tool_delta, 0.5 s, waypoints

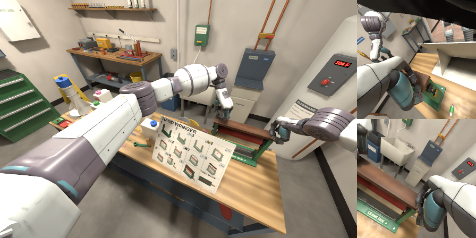R 483 490 377, -2 100 1, 37 -1 93, 0, tips 13 43 132, 28 71 135, 9 56 79. L 250 487 531, 2 100 1, -47 0 88, 1, tips 30 -44 133, 27 -75 136, 9 -56 78. Base. Camera 728, 0 69 72, 100 0 0

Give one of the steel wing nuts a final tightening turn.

R501501500501499502508t502493500i498507500m500500502 L501500501500501502508t498508500i499494500m500500502 B500500500
